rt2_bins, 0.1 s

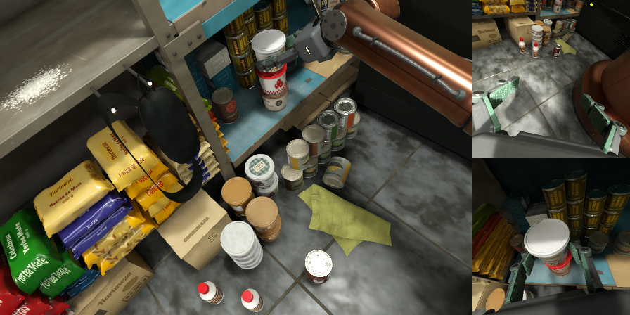R 382 -869 354, 65 -53 -55, -64 -77 -1, 70. L 443 82 318, -10 -76 -64, -99 14 -2, 138. Camera 407 -249 839, 14 -56 -82, -98 6 -21

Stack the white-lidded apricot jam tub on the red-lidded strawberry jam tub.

0 128 128 128 128 128 128 131 128 128 128 128 128 128 0
